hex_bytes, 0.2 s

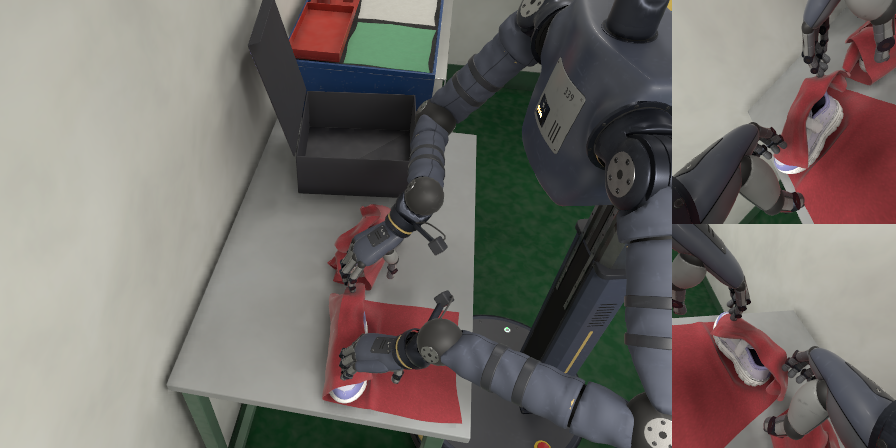R 74 935 701, 0 100 0, -94 0 -34, 69, tips 15 4 124, 21 90 125, 4 87 126, -14 85 123, -28 89 109. L 73 964 512, -1 100 0, 92 1 -40, 68, tips 15 -5 125, 21 -87 126, 4 -87 126, -13 -85 123, -28 -91 108. Base. Camera 1055, 0 74 68, 100 0 0

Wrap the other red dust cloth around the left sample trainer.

87C7337BE8008008004208008008008007D580F8008008008018227FC7FE80C7F88408F87A98008008004568008008008008008008008008008047E07F5800800800800800800
